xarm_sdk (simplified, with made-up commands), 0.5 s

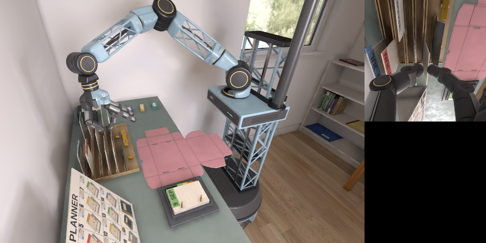R 778 86 210, -12 10 -99, -99 -2 12, 6, tips 0 -15 176, 30 124 157, 0 14 178, -30 124 157. Base. Camera 728 865 717, -31 -78 -55, -94 35 3
arm.set_servo_cartesian([777.8, 85.6, 210.1, 173.1, 6.0, -89.5])
arm.set_gripper_position(32)
arm.move_thumb(0.0, -15.5, 175.6)
arm.move_index(30.3, 124.2, 157.3)
arm.move_middle(0.0, 13.6, 178.1)
arm.move_ring(-30.3, 124.5, 157.2)
base.move(0.0, 0.0, 0.0)

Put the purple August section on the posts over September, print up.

arm.set_servo_cartesian([795.9, 85.5, 195.8, 173.7, 5.6, -89.3])
arm.set_gripper_position(38)
arm.move_thumb(0.0, -15.9, 175.8)
arm.move_index(30.3, 124.4, 157.0)
arm.move_middle(0.0, 13.5, 178.4)
arm.move_ring(-30.3, 124.4, 157.3)
